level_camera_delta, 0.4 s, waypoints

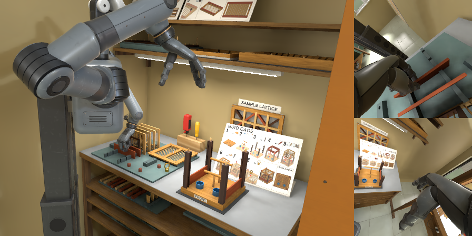R 21 147 876, 0 100 0, 98 0 21, 96, tips 17 -13 122, 29 106 123, 6 107 125, -18 107 121. L -274 696 1605, 13 98 17, 60 -22 77, 1, tips 19 -33 124, 24 -50 121, 6 -51 119, -12 -33 67. Camera 1588, 2 29 96, 100 -6 0

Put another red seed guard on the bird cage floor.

R500500500500500500500t500500500i500500500m500500500r500500500 L500485500500499500499t504477491i499508496m500507496r500500500
